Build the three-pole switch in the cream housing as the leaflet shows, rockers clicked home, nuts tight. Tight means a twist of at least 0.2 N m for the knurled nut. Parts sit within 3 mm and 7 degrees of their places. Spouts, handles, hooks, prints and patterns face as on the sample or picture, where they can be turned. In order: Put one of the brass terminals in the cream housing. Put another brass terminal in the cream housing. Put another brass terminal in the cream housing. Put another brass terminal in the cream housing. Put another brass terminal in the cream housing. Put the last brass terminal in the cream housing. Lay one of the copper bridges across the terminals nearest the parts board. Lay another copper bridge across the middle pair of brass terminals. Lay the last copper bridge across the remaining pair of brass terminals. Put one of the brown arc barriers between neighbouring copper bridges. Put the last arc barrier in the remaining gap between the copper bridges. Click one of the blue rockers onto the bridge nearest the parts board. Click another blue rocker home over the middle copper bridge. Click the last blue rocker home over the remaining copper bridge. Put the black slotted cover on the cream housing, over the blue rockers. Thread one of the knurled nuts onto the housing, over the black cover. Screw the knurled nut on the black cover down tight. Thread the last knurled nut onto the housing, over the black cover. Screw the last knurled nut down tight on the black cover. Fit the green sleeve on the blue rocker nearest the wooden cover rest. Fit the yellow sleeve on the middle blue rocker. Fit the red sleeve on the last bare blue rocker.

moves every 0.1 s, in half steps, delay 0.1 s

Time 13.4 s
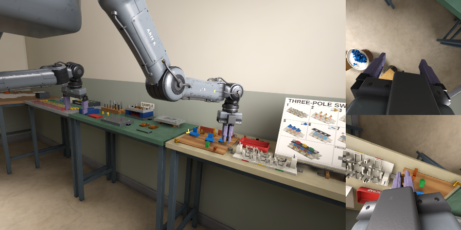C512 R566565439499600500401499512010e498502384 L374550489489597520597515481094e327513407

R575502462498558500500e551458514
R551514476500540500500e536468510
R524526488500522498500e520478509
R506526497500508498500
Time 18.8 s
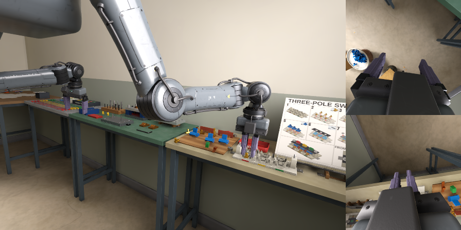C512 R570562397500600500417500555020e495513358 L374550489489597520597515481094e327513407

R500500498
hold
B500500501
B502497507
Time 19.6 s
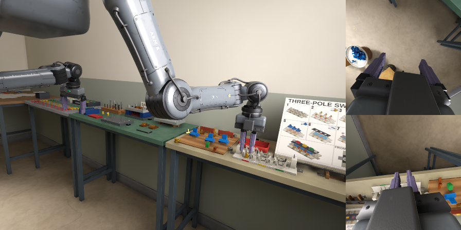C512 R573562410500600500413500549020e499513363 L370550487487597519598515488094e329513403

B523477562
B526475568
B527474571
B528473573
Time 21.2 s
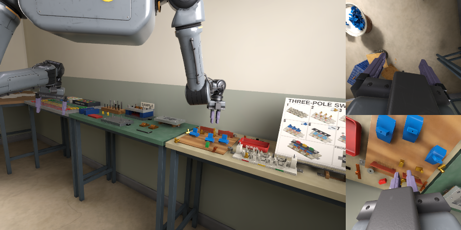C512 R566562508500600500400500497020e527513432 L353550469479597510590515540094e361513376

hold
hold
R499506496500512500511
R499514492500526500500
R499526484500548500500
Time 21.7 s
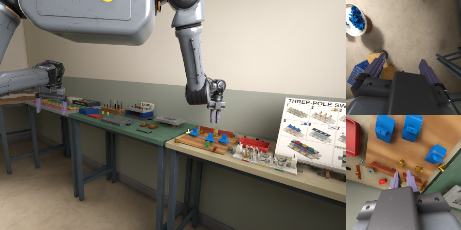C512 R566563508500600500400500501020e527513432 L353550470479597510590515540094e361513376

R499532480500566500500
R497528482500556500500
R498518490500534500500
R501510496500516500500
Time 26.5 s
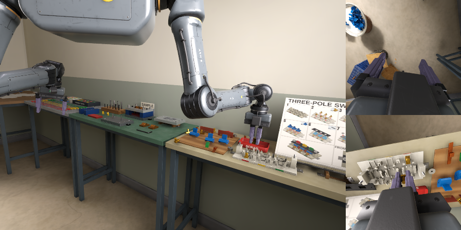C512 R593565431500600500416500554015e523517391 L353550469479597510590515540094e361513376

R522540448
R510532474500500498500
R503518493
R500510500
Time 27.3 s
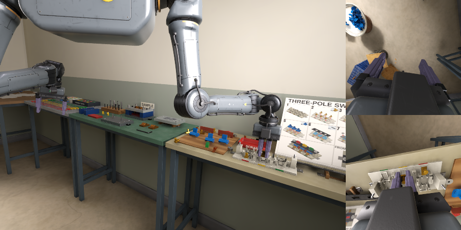C512 R597573421501600500416501555015e517519398 L353550470479597510590515540094e361513376

hold
hold
R502508498502502500500
R502516498504502499500
R502518500508500497500
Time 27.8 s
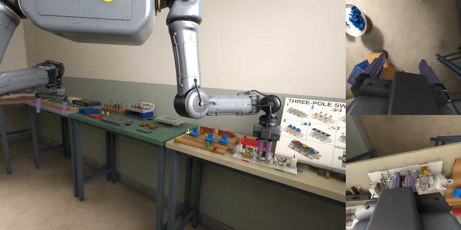C512 R597574421501600500417501555015e517519400 L353550469479597510590515540094e361513376

R504518499509500494500
R500518500
R498514500
R496506501
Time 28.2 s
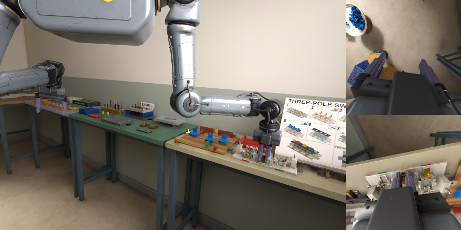C512 R597578421503600506417499556015e513520410 L352550470479597510590515540094e361513376

R492504503
R494504501
R498504498
R499502496
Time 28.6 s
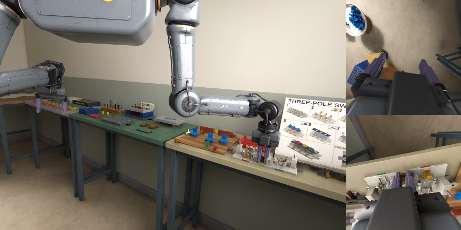C512 R597579421504600505417500556015e512520411 L353550469479597510590515540094e361513376

R497502494
R500502498494500503500
R502502502489500506500
R502500502491500506500
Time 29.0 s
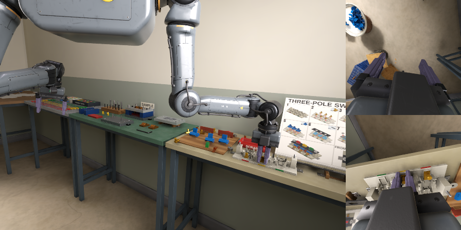C512 R597580421503600504417500555015e513520409 L353550470479597510590515540094e361513376

hold
hold
R500500502500500500510
hold
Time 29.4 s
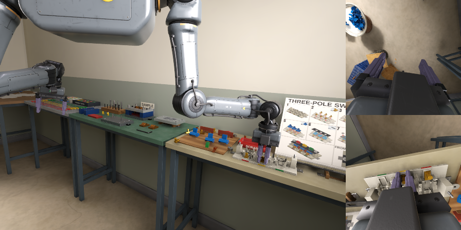C512 R597580421500600500417500556015e516520405 L353550470479597510590515540094e361513376

hold
hold
hold
hold
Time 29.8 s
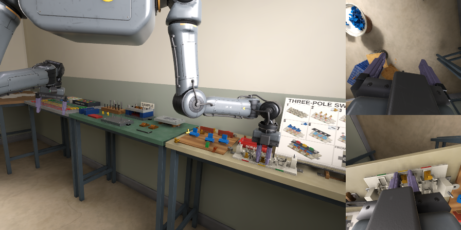C512 R597580421500600500417500555025e516520405 L353550470479597510590515540094e361513376

hold
R500494498
R500484500
R500466500502498500503
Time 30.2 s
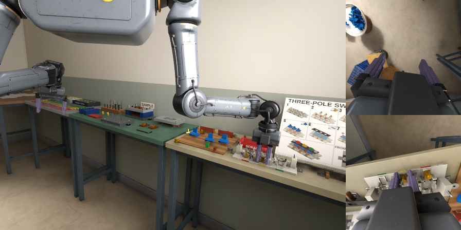C512 R597579421500600500417500555025e516520404 L353550470479597510590515540094e361513376

R499448506502496500500
R496442523500484500500
R491448544500468500500
R483466572500454502500
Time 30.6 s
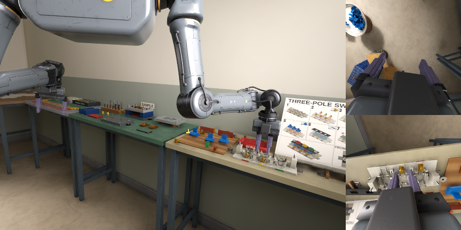C512 R596568425501600500412501547028e520518394 L353550469479597510590515540094e361513376

R479486593500444502500
R478496601500440500500
R478498601500440500500
R480500599500440500500
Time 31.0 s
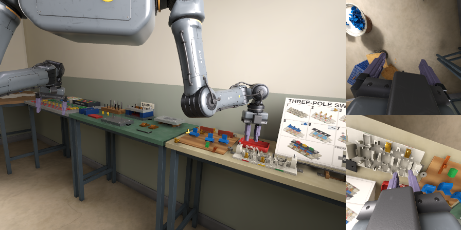C512 R591564445500600500400500506028e523518395 L353550470479597510590515540094e361513376

R480500601502440500500
R478500603502440500500
R478498601500440500500
R480498601500440500500
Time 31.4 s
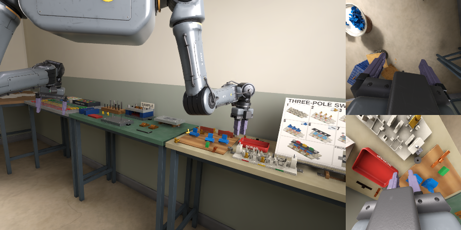C512 R587565468500600500408500460028e525518406 L352550470479597510590515540094e361513376

R480500601500440500500
R478500601502440500500
R478500599502440500500
R480500599500440500500
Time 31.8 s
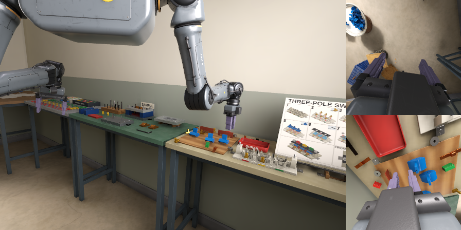C512 R582564490500600500437500422028e527516420 L353550470479597510590515540094e361513376

R480500601500440500500
R480502601502440500500
R478508599502442500500
R478518591500444500500
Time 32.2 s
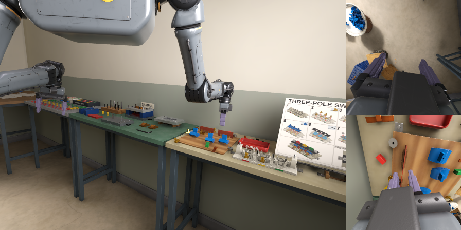C512 R577565513500600500479500402028e528511436 L353550470479597510590515540094e361513376

R484524578500450500500
R490518552500464500500
R494510525502480500500
R497508509
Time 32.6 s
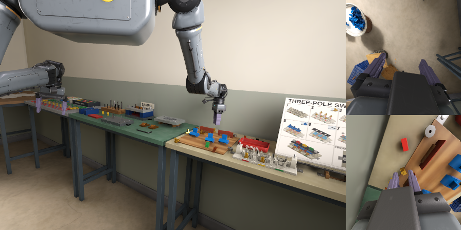C512 R574569528500600499512499401028e529503450 L353550470479597510590515540094e361513376

R500506500
R500504500
hold
hold
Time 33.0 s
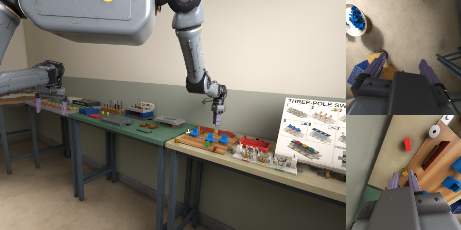C512 R574570528500600500514500401028e529503450 L353550470479597510590515540094e361513376

hold
R502504500
R504508499
R504518499
R502528500
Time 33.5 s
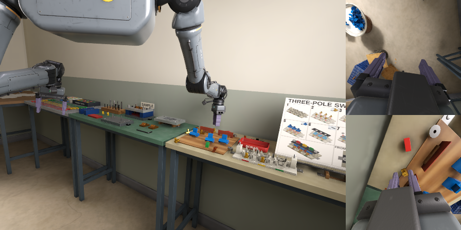C512 R574571528500600500513500401028e529503451 L353550470479597510590515540094e361513376

R500532500
R500530500
R500520502
R500510500
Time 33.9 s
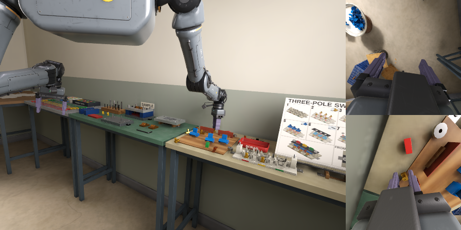C512 R574578528500600500514500401028e530501452 L353550470479597510590515540094e361513376

R500504500
hold
hold
R500500500500500500472
hold
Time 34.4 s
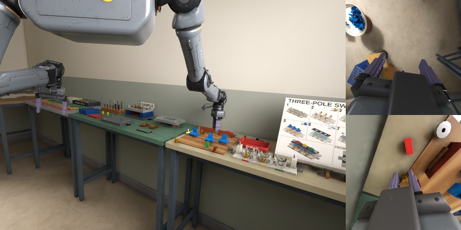C512 R574579528500600500513500401028e530501453 L353550470479597510590515540094e361513376

hold
hold
hold
hold
hold
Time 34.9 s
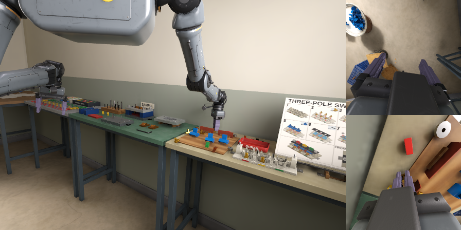C512 R574579528500600500513500401010e530501453 L353550470479597510590515540094e361513376

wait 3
R500492500
R500482500
R500462500
R502448498
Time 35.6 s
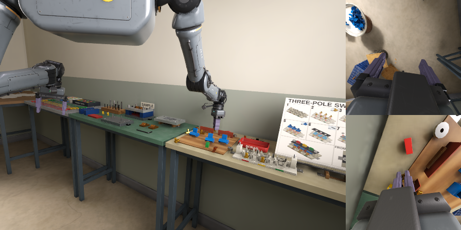C512 R574577528500600500513500401010e529501452 L353550470479597510590515540094e361513376

R505452491498498500500
R510466476498494502500
R522482450500490502500
R532496424500484500500
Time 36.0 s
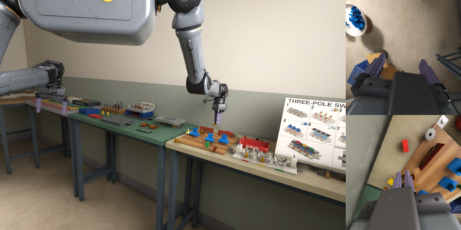C512 R575567526500600500516500401010e529504448 L353550470479597510590515540094e361513376

R540502408500482500500
R543502404500482500500
R545500402500480500500
R543500402498480500500
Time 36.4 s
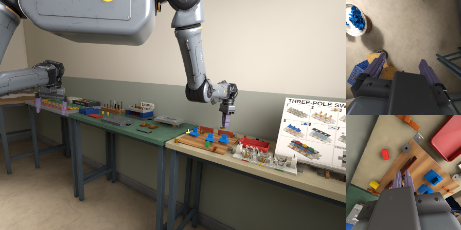C512 R584567506500600501528501404010e528511435 L353550470479597510590515540094e361513376

R543500402498480500500
R543500402500480500500
R543500402500482500500
R543500404500482498500
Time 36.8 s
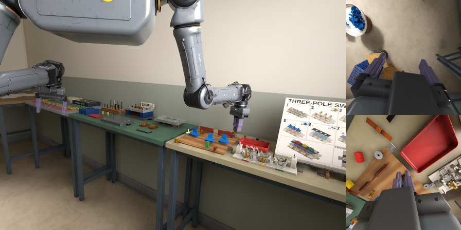C512 R594567484500600501543501410010e526515423 L353550470479597510590515540094e361513376

R545500404500480498500
R543500402498480500500
R543500402498482500500
R542502406500482500500
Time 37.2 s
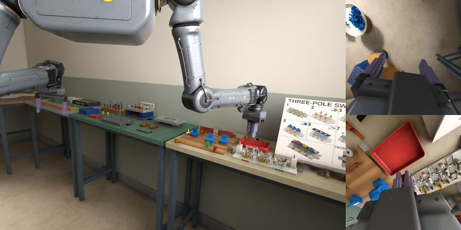C512 R603567462500600501556500417010e525517417 L353550469479597510590515540094e361513376

R536508421500482500500
R527516441498486500500
R515518467
R506516487500498498500
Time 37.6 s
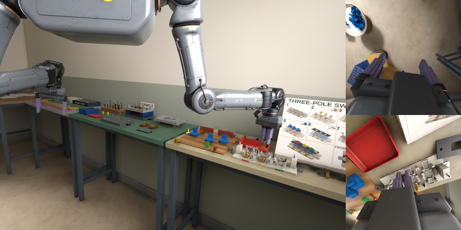C512 R611569444500600500567500425010e527517414 L353550469479597510590515540094e361513376

R502512498
R500508500
hold
R500500500
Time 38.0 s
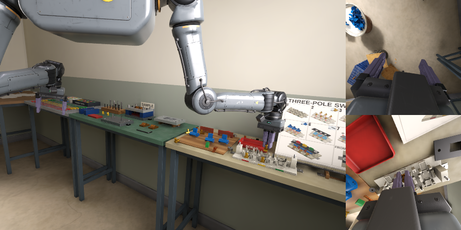C512 R612572443500600500567500426010e527517412 L352550470479597510590515540094e361513376

hold
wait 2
R500510500498500502500
R498518498497500505500
R496518499495500505500
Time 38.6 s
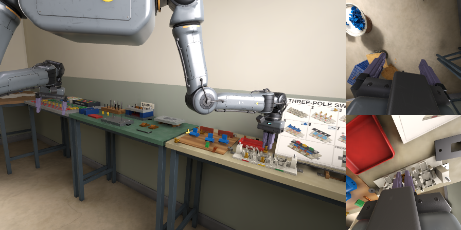C512 R612573443499600499567500426010e527517412 L353550470479597510590515540094e361513376

R496518501493500505500
R498516500494500503500
R500512500
R504508497
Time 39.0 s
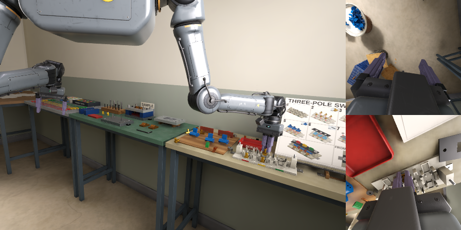C512 R611577442496600495567499426010e530516411 L353550470479597510590515540094e361513376

R508504497
R504504499
R500502502
R501502506
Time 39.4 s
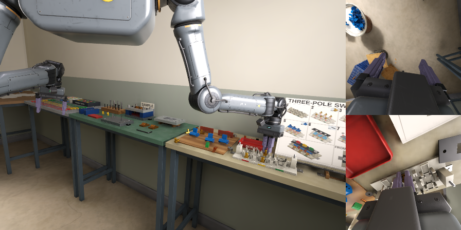C512 R612578442496600495567499426010e531516411 L353550470479597510590515540094e361513376

R501504508
R499502504508500497500
R500500498511500492500
R498500498507500495500
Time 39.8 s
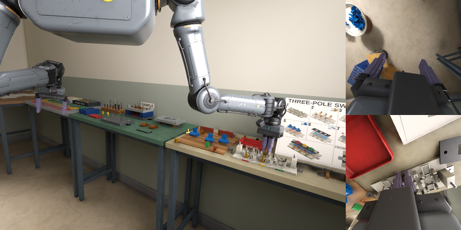C512 R612578443498600498567500426010e530516412 L353550469479597510590515540094e361513376

hold
R500498500
hold
hold
hold
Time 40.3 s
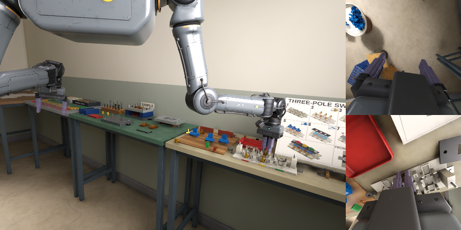C512 R612578443500600500567500426010e527517412 L353550470479597510590515540094e361513376

R500502500
R500502500500500500510
R500502500
hold
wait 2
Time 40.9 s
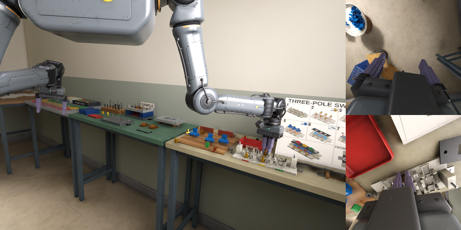C512 R612578443500600500567500426011e527517412 L353550470479597510590515540094e361513376

hold
R500498500
R500494500
R500486500500500500511
R498466502500498500500
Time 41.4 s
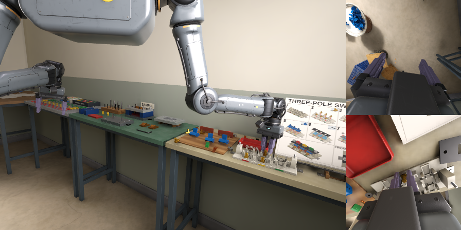C512 R612578443500600500567500426020e527517412 L353550470479597510590515540094e361513376

R493452507500492500500
R480456524500478500500
R462468543500464500500
R447482559500452500500
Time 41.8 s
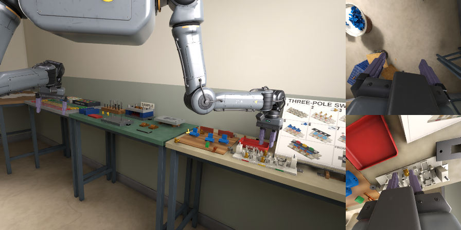C512 R610569445500600500573500432031e525517413 L353550469479597510590515540094e361513376

R439494571500444500500
R433500576500440500500
R433500576500440500500
R433500576500442500500
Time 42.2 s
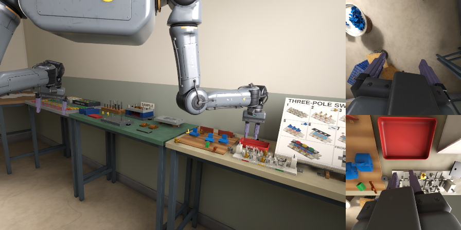C512 R597567460500600500595500467031e519518416 L353550470479597510590515540094e361513376

R433502576500442502500
R433500576500442502500
R433500576500442500500
R433500576500442500500
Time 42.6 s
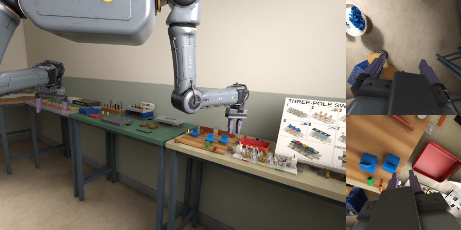C512 R582567477500600500599500513031e515518420 L353550470479597510590515540094e361513376

R433500576500442502500
R435500575500442502500
R435502575500442500500
R433502576502442500500
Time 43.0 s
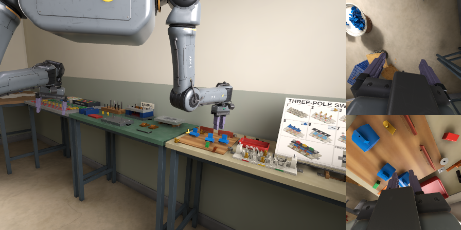C512 R566567494500600500583500555031e514517425 L353550470479597510590515540094e361513376

R435506575500442500500
R442516570500446500500
R451524559500452502500
R465520536500466502500
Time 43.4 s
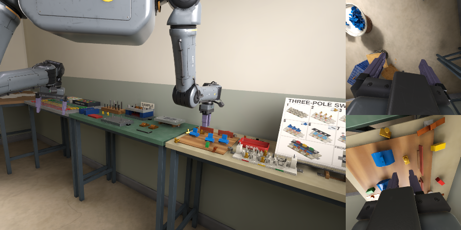C512 R552569511501600499551500586031e516515432 L352550470479597510590515540094e361513376

R483510519502482502500
R495506507
R498504502500500500500
R500502500
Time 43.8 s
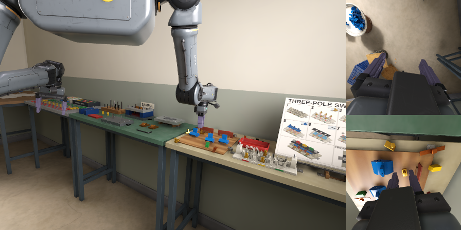C512 R547572516500600500535500594031e519513435 L353550470479597510590515540094e361513376

R500502500
hold
hold
hold
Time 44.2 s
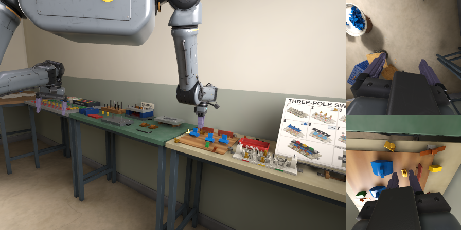C512 R547572516500600500536500593031e519513435 L353550470479597510590515540094e361513376

R502502500
R504508501
R502518502
R500528500
R500534498
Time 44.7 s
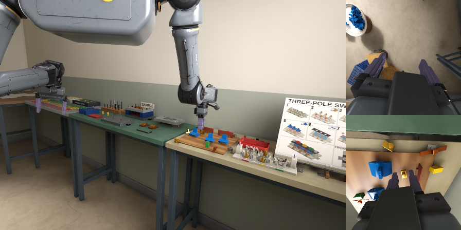C512 R548575516500600500536500593031e521513435 L353550470479597510590515540094e361513376

R500532500e524496498
R500520500
R502508502
R500504500
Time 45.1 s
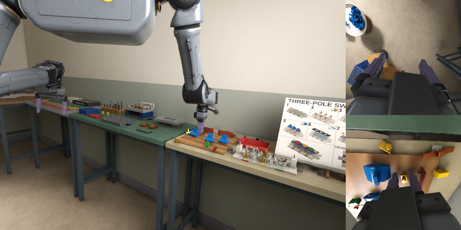C512 R548581516500600500536500593031e525512435 L353550470479597510590515540094e361513376

hold
R500500500500500500469
hold
hold
hold
